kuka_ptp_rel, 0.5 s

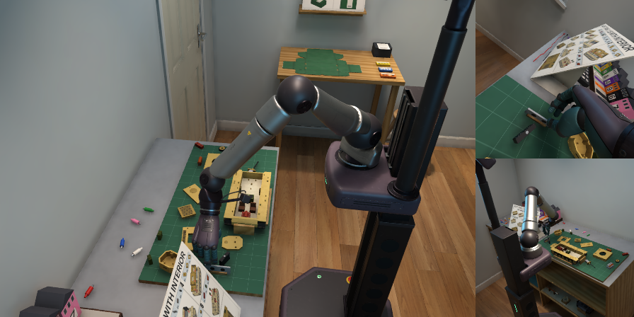R joints -41 55 -19 89 -102 -48 59, 481 339 84, -1 -1 -100, -2 100 -1, 8, tips 15 35 124, 24 58 125, 6 58 125, -10 40 66, -21 39 59. Torso joints 799. Base. Camera 291 1112 1010, 12 -81 -58, -99 -15 0

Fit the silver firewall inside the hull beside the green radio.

PTP_REL {A1 0.30, A2 0.19, A3 0.20, A4 0.06, A5 0.34, A6 -0.06, A7 -0.57}
GRIP(8.1)
